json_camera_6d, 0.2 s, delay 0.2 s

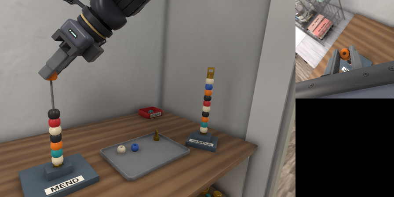R -205 -57 397, -74 64 19, 4 -25 97, 24. Base. Camera 314, 4 -97 -24
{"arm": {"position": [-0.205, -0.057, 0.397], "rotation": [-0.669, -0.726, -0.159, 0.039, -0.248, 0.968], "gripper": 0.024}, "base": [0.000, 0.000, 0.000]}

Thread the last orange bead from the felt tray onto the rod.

{"arm": {"position": [-0.206, -0.018, 0.407], "rotation": [-0.669, -0.726, -0.159, 0.039, -0.247, 0.968], "gripper": 0.016}, "base": [0.000, 0.000, 0.000]}
